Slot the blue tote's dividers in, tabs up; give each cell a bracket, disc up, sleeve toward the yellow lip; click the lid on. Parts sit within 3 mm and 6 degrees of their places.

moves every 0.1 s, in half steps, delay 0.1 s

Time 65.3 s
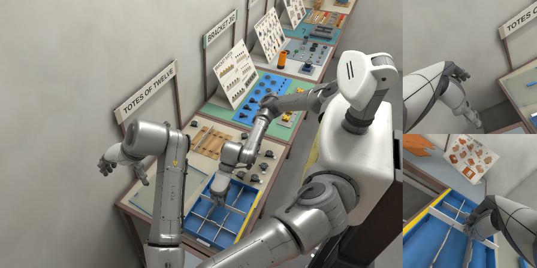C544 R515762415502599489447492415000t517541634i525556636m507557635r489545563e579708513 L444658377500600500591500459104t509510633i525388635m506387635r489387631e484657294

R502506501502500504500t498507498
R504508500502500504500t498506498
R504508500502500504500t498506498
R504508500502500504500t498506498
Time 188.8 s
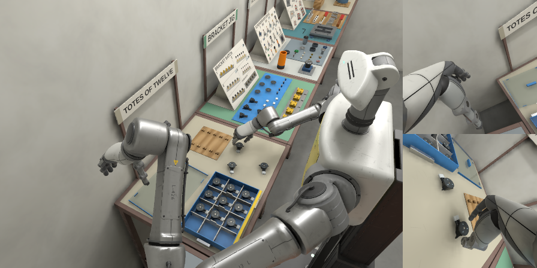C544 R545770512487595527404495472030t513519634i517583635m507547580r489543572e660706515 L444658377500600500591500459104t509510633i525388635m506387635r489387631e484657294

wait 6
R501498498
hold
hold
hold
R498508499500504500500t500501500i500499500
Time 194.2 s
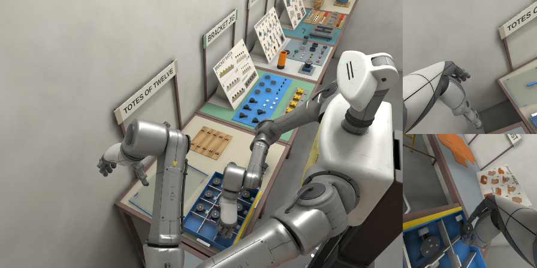C544 R515761383471596495504496400020t514525634i516575636m507547573r489545565e570724484 L444658377500600500591500459104t509510633i525388635m506387635r489387631e484657295

hold
hold
hold
hold
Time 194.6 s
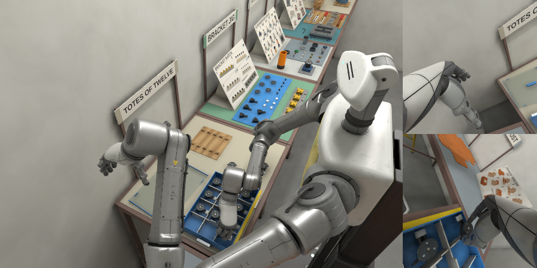C544 R515761382471595495504495400020t514525634i516575636m507547573r489545565e570725484 L444658377500600500591500459104t509510633i525388635m506387635r489387631e484657295

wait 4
R503498502
hold
R503498502
R503498502
hold
hold
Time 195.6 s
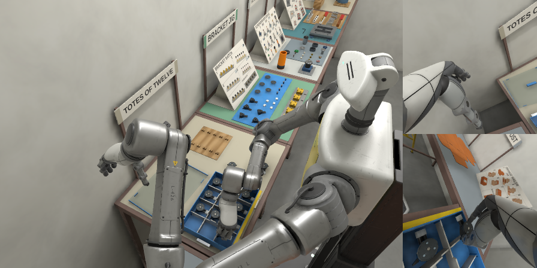C544 R515761383471595494504495400020t514525634i516575636m507547573r489545565e570725484 L444658377500600500591500459104t509510633i525388635m506387635r489387631e484657294

R504510500498506499500
R507524500498510496500
R507534500498508496500
R504536500t500506499
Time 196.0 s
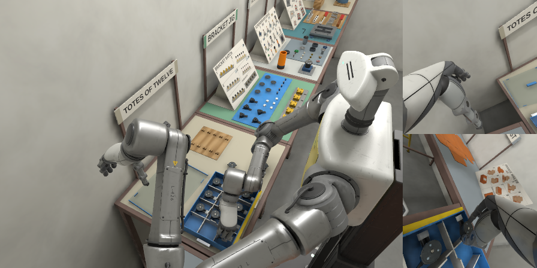C544 R515766383473596495499494400020t514525634i516575636m507547573r489545565e574727483 L444658377500600500591500459104t509510633i525388635m506387635r489387631e484657294

R503534502t500506499
R502528501t500506499
R502520501t500506499
R503512499t500506499
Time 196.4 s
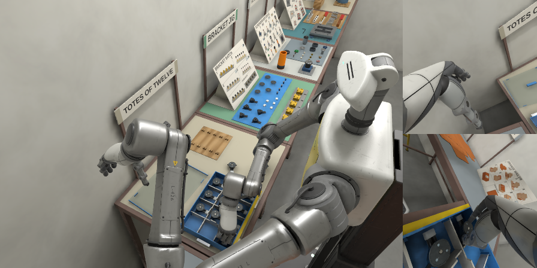C544 R515772383473596495499494400020t514525634i516575636m507547573r489545565e575729482 L444658377500600500591500459104t509510633i525388635m506387635r489387631e484657295

R504508500t500506499
Rt500504499i500496499
Rt500501500i500499500
R502500501t500499500i500501500
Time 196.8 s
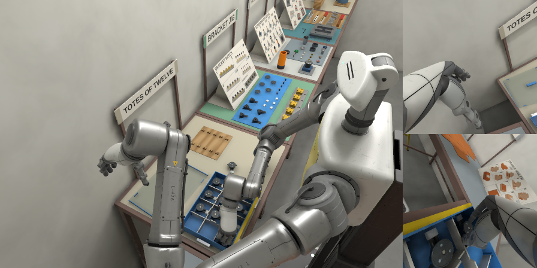C544 R516773382472596495499494400020t514524634i516575636m507547573r489545565e576729482 L444658377500600500591500459104t509510633i525388635m506387635r489387631e484657295

hold
Rt500499500i500501500
Rt500499500i500501500
Rt499497500i500502500
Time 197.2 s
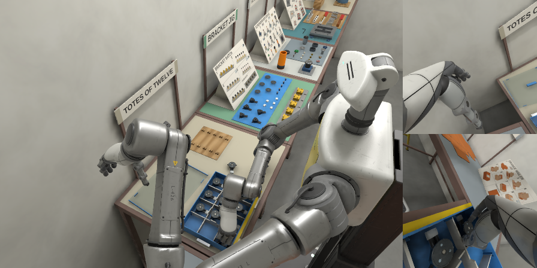C544 R516773382473596495499494400023t514523634i516577636m507547573r489545565e576729482 L444658377500600500591500459104t509510633i525388635m506387635r489387631e484657295

Ri500502500
Rt500498500i500503500m500500502r500500502
hold
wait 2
R503476502t500498500
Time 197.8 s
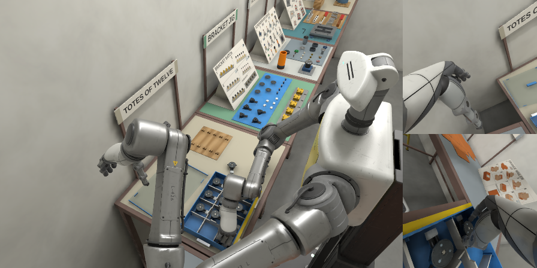C544 R516773382473596495499494400025t514522634i516580636m507547575r489545567e576729482 L444658377500600500591500459104t509510633i525388635m506387635r489387631e484657295

R504456505t499496500i500501500
R514442520500508500500i500503500m500500502r500499502
R527440541500516500500i500502500m500500504r500499503
R546460571500526500500r500499503
